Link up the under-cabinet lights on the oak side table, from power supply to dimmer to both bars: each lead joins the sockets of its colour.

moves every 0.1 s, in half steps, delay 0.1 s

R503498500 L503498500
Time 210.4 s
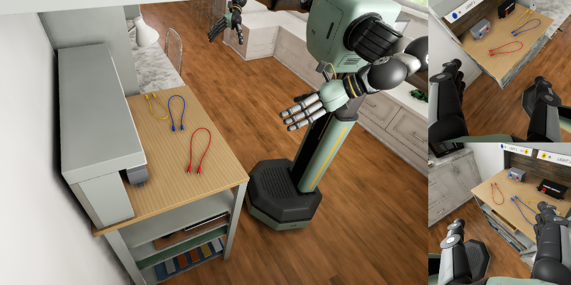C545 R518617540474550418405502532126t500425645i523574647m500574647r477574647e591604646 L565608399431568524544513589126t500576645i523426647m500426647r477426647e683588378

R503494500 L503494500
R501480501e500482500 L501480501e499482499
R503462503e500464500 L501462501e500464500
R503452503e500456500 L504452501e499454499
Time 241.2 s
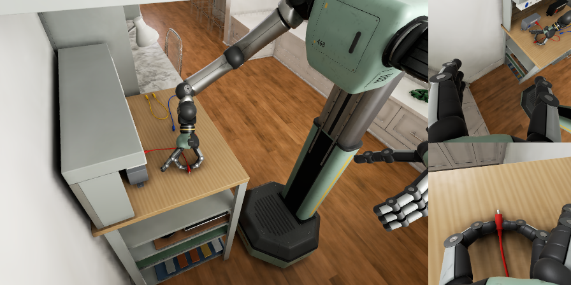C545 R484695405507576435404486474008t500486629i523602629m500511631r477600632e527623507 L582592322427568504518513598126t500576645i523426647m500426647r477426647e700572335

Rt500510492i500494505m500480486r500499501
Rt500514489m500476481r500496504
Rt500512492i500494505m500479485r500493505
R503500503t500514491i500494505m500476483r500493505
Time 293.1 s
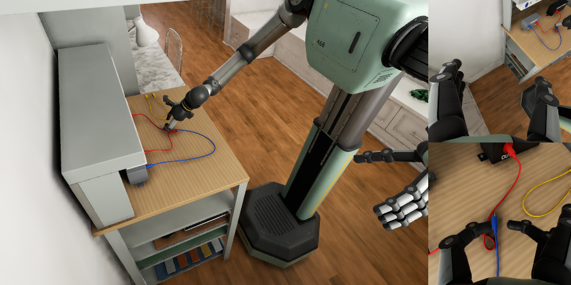C545 R454687465436576513504487599024t500478629i523602629m500520631r477598633e543629530 L581592322427568504518513598126t500576645i523426647m500426647r477426647e700572335

R501506501
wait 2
R501498501
hold
Rt500502500m500498500
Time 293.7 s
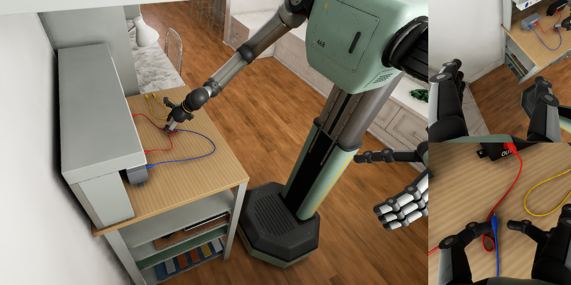C545 R454688465436576513504487599024t500478629i523602629m500520631r477598633e543629530 L581592322427568504518513598126t500576645i523426647m500426647r477426647e700572335

R500504500500498500500t500501500m500498499
R499508499t500505498i500497503m500493497r500502498
R497510500501496501500t500502500i500501500m500499500r500504496
R497508500501496501500t500503499i500499501m500496499r500504497
R499508501500496500500t500499501i500501499m500502502r500505495
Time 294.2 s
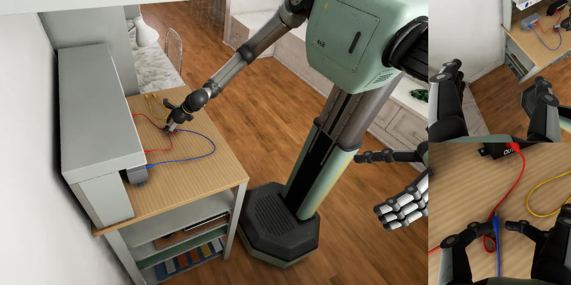C545 R454690465436576512502486599017t500481628i523601630m500515629r477597634e543629530 L581592322427568504518513598126t500576645i523426647m500426647r477426647e700572335

R500510500500496500500t500500501r500504496
R501510501i500502498
R501510501
R501510501r500501499
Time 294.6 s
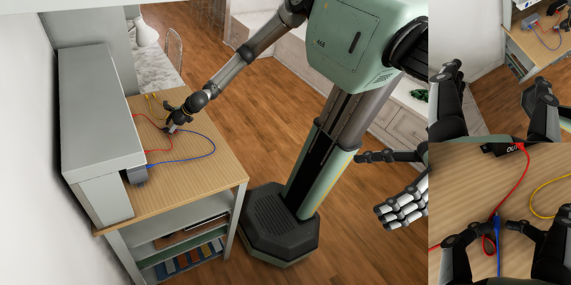C545 R453692464435576511500486599018t500481629i523601631m500517631r477602630e543629529 L581592322427568504518513598126t500576645i523426647m500426647r477426647e700572335

R500510503i500503497
R500510503
R500510503
R501498504
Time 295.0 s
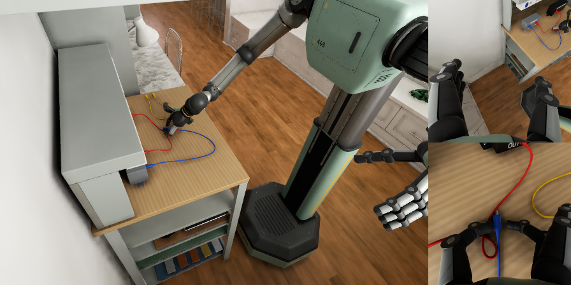C545 R453694464435575510499486599018t500482628i523601631m500517631r477602629e543630529 L582592322427568504518513598126t500576645i523426647m500426647r477426647e700572335

R501496504t500499501
Rt500498501
hold
hold
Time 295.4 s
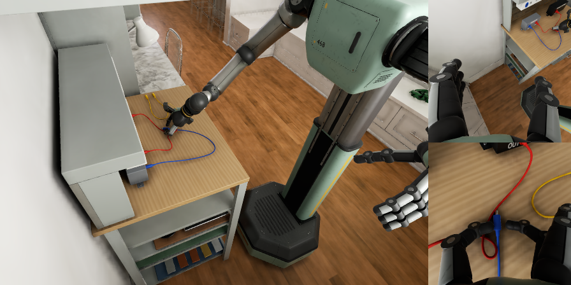C545 R453694464435576510499486599018t500481629i523601631m500517631r477602629e543630529 L581592322427568504518513598126t500576645i523426647m500426647r477426647e700572334

hold
R500502503
R500504503
hold
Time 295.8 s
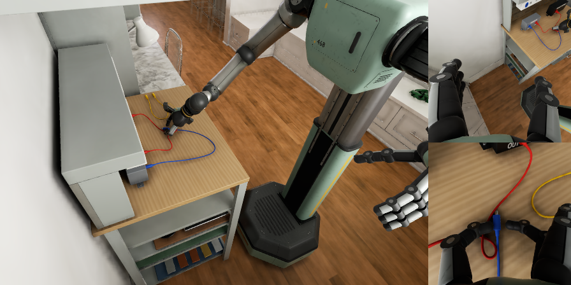C545 R453694464435576510499486599018t500481629i523601631m500517631r477602629e543630529 L582592322427568504518513598126t500576645i523426647m500426647r477426647e700572335

hold
hold
Rt500503501i500502498m500496500
Rt500505501m500495500
Rm500495500
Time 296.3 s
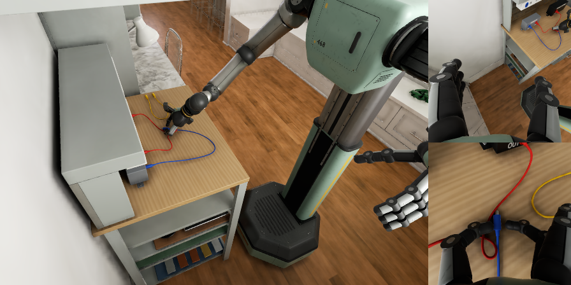C545 R453694464435576510499486599016t500482629i523600631m500516631r477602629e543630529 L582592322427568504518513598126t500576645i523426647m500426647r477426647e700572334

R501502504t500504500m500495500
Rt500504500m500495500
Rt500504500m500495500
Rt500502498i500502498m500495497r500500501
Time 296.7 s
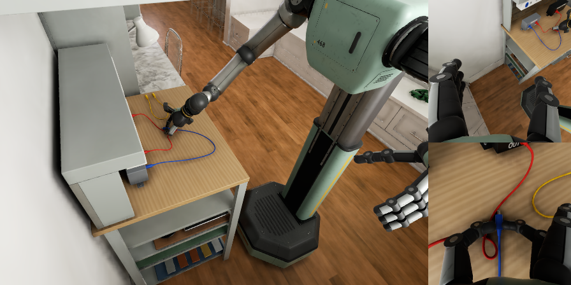C545 R453694464435576510499486599007t500486629i523600631m500511631r477602629e543630529 L582592321427568504518513598126t500576645i523426647m500426647r477426647e700572335

Rt500510493i500499500m500483488r500497503
Rt500517488i500497503m500473479r500494505
Rt500519487i500495504m500471476r500494505
Ri500495504r500494505
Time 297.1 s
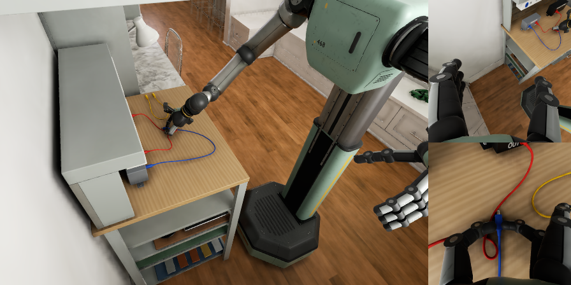C545 R453694464435576510499486599006t500486629i523596635m500510631r477599632e543630529 L582592321427568504518513598126t500576645i523426647m500426647r477426647e700572335

Rt500519486i500495504m500470475r500494505
Rt500520486i500495503r500493505
hold
Ri500497502r500493505
Ri500513490r500511491
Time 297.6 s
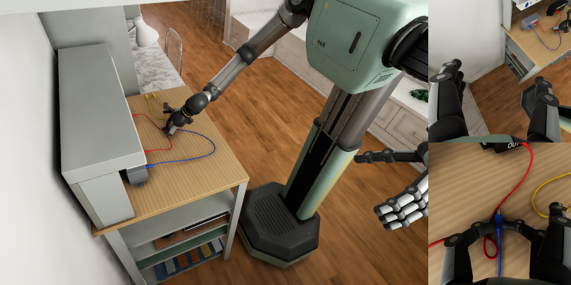C545 R454694464435576511499486599006t500486629i523589639m500510632r477594636e543630529 L582592322427568504518513598126t500576645i523426647m500426647r477426647e700572335

Rr500515487
Rr500516485
Ri500506495r500506494
Rr500499501
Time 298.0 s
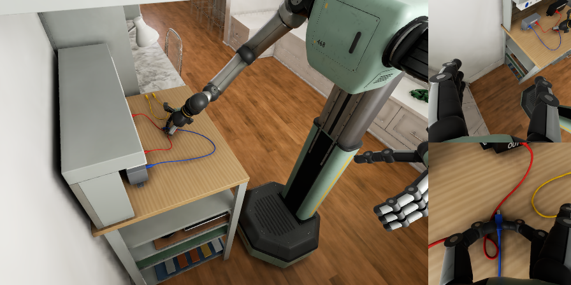C545 R453694464435575510499486599006t500486629i523601630m500510632r477607624e543630529 L582592322427568504518513598126t500576645i523426647m500426647r477426647e700572334

Rr500495505
hold
hold
hold
hold
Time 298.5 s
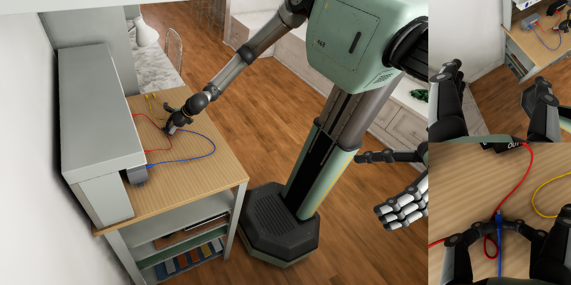C545 R453694464435575510499486599006t500486629i523603629m500510632r477604628e543630529 L582592322427568504518513598126t500576645i523426647m500426647r477426647e700572334

R506484503
R511464503
R510438502501498499500
R509420497501494499500
R507408487503492500500
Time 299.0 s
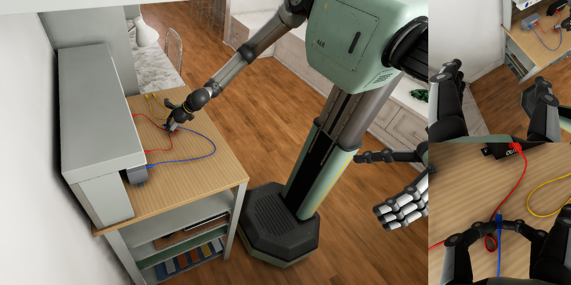C545 R455687464436576510499485599006t500486630i523603629m500510632r477603628e544629531 L581592322427568504518513598126t500576645i523426647m500426647r477426647e700572335

R509404477503490500500
R510408462504488501500
R515416449504488501500
R518422435504486501500
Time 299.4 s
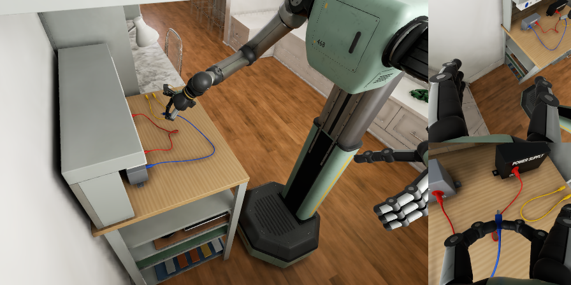C545 R457667459435576507491483598006t500486630i523603629m500510632r477603628e544630529 L582592322427568504518513598126t500576645i523426647m500426647r477426647e700572335

R521430427506486500500
R522440420506486500500
R524450415503486500500
R525456411503484500500e475498432
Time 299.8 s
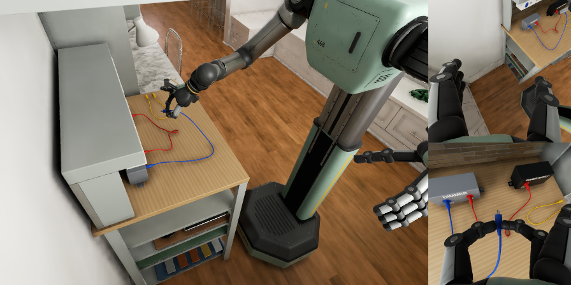C545 R461652442434575503481479596006t500486630i523603629m500510632r477603628e538630519 L581592322427568504518513598126t500576645i523426647m500426647r477426647e700572335

R525464411504484501500e475496429
R524472410504486501500e474490430
R525478406503486500500
R522482403503486500500
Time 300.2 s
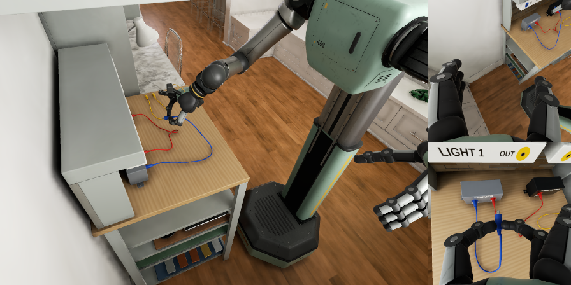C545 R466644422433574498470476592006t500486630i523603629m500510632r477603628e532628504 L582592321427568504518513598126t500576645i523426647m500426647r477426647e700572335

R519486403503488500500
R511488403501490501500
R502490405501490501500
R488492419501492501500
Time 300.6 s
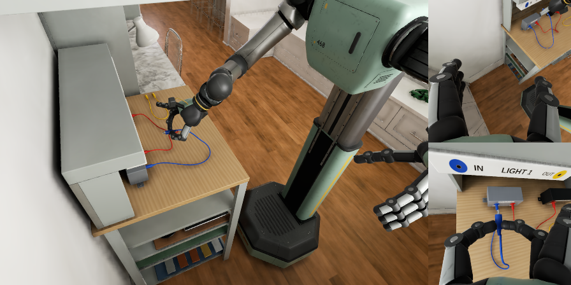C545 R470641400433574494462473589006t500486630i523603629m500510632r477603628e528624487 L582592321427568504518513598126t500576645i523426647m500426647r477426647e700572335

R477492436
R475494460
R478494480
R486496494
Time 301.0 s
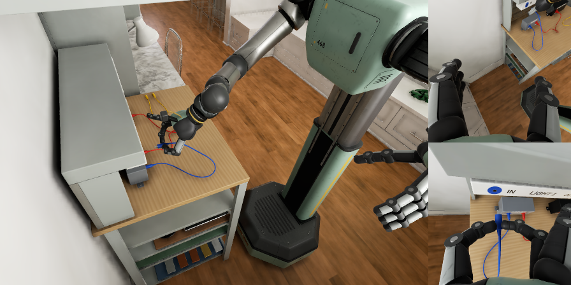C545 R466640384433574493460472587006t500486630i523603629m500510632r477603628e525618474 L581592321427568504518513598126t500576645i523426647m500426647r477426647e700572335

R494496500
hold
hold
hold
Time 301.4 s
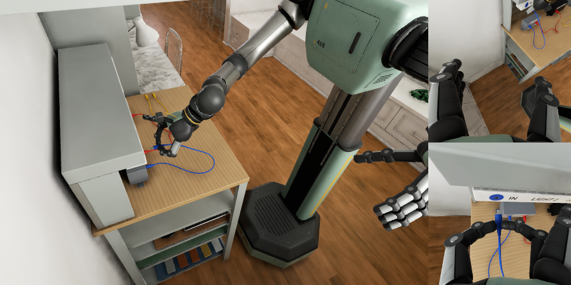C545 R464639383433574492459472587006t500486630i523603629m500510632r477603628e525617473 L581592322427568504518513598126t500576645i523426647m500426647r477426647e700572335

hold
hold
hold
hold
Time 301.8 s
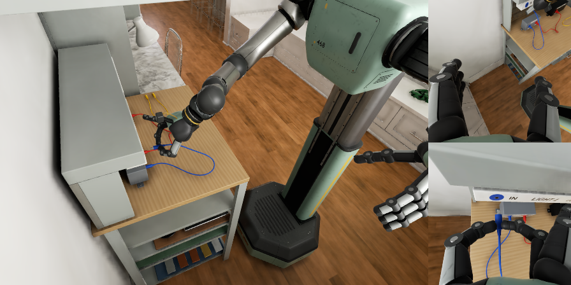C545 R464639383433574492459472587006t500486630i523603629m500510632r477603628e525617473 L581592321427568504518513598126t500576645i523426647m500426647r477426647e700572335

hold
R499496501
R494494500
R492494497501498499500
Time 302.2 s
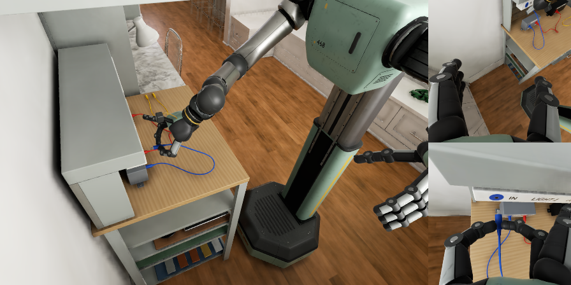C545 R464639383433574492459472587006t500486630i523603629m500510632r477603628e525616473 L582592322427568504518513598126t500576645i523426647m500426647r477426647e700572335

R493494496
R494494497
R494494500
R493496499
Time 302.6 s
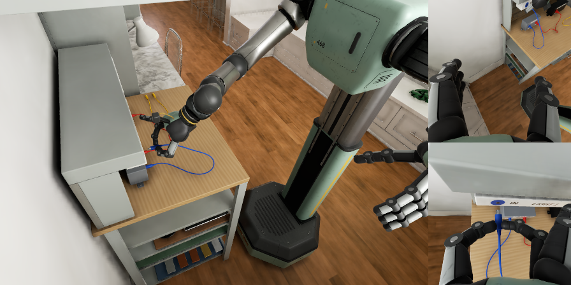C545 R462638382434574492459472587006t500486630i523603629m500510632r477603628e525615471 L581592321427568504518513598126t500576645i523426647m500426647r477426647e700572335

R492498500
R493498499
R493498499
R493498499
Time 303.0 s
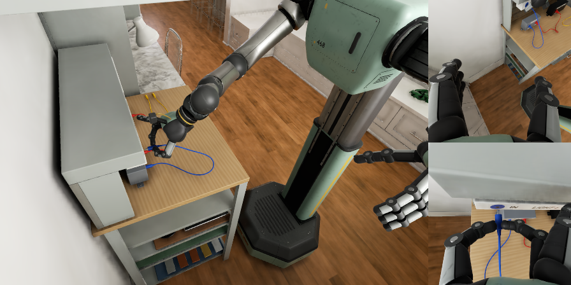C545 R460638381434574492459472587006t500486630i523603629m500510632r477603628e525614470 L581592322427568504518513598126t500576645i523426647m500426647r477426647e700572335

R494498500
R494498500
R494498500
R493498499
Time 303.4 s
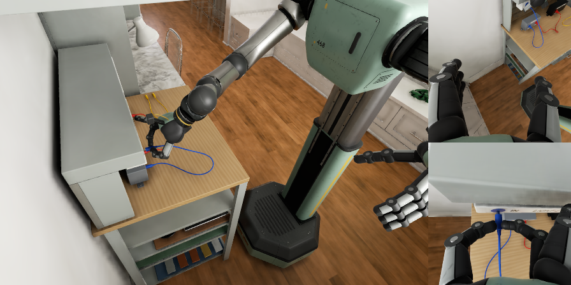C545 R458638380434574492459472587006t500486630i523603629m500510632r477603628e524614469 L582592322427568504518513598126t500576645i523426647m500426647r477426647e700572335

R493498499
R494498500
hold
hold
R492498500
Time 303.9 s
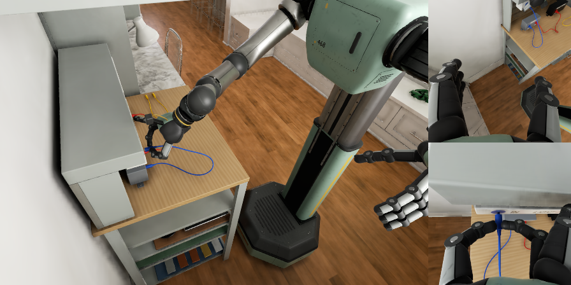C545 R458638380434574492459472587006t500486630i523603629m500510632r477603628e524613468 L582592322427568504518513598126t500576645i523426647m500426647r477426647e700572334

R490498498
hold
hold
hold
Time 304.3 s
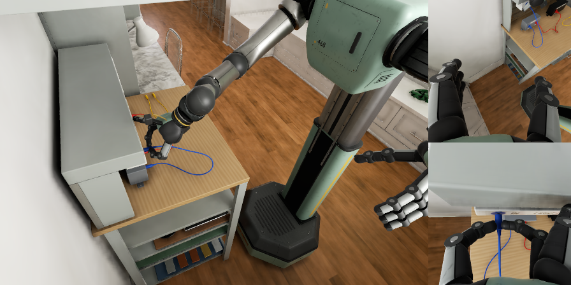C545 R457638380434574492458472587006t500486630i523603629m500510632r477603628e524613468 L582592322427568504518513598126t500576645i523426647m500426647r477426647e700572334

hold
R499498501t500515490m500476482
R500498503t500506497m500490495
R503498503t500499500i500501500m500499500
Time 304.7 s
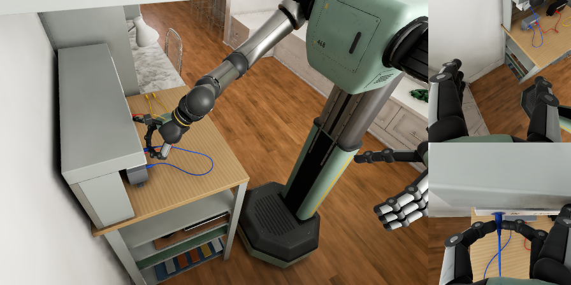C545 R457638380434574492458472587006t500486630i523603629m500510632r477603628e524613468 L582592322427568504518513598126t500576645i523426647m500426647r477426647e700572334

R506498506i500501500m500501500
R511500509499502499500t500499500
R517500512500504500500t500498500m500502500
R515502513500506500500t500496500i500499501m500504500
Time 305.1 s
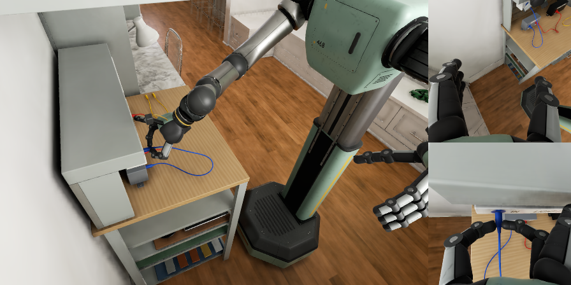C545 R459638380434575492459473587008t500485630i523603628m500511632r477603628e524614469 L581592321427568504518513598126t500576645i523426647m500426647r477426647e700572335

R514506514500506500500t500494499m500507499
R510506510500504500500t500496499
R506504506500504500500
hold
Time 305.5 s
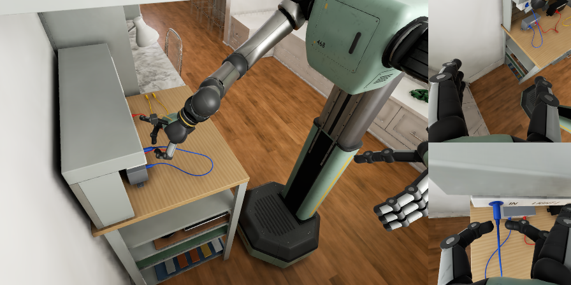C545 R461640382433574495463472588019t500481629i523603629m500517631r477603628e525615470 L582592322427568504518513598126t500576645i523426647m500426647r477426647e700572335

hold
Rt500501500
R501498504r500499501
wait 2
R500496503t500501500m500498499
Rt500504500m500494499
